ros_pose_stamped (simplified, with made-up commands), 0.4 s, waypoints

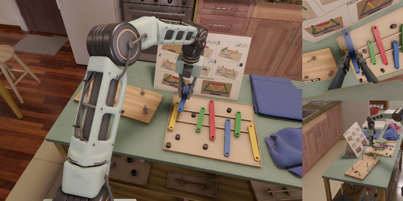R 534 -295 100, 1 0 -100, -35 -94 0, 20. Base. Camera -128 -148 748, 69 0 -72, 0 -100 0
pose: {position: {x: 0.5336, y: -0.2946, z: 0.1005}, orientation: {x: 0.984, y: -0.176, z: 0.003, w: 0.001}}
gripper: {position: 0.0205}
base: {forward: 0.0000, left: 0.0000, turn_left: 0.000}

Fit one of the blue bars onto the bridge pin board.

pose: {position: {x: 0.5396, y: -0.2455, z: 0.1220}, orientation: {x: 0.998, y: -0.063, z: 0.003, w: 0.001}}
gripper: {position: 0.0002}
base: {forward: -0.0001, left: 0.0000, turn_left: 0.000}
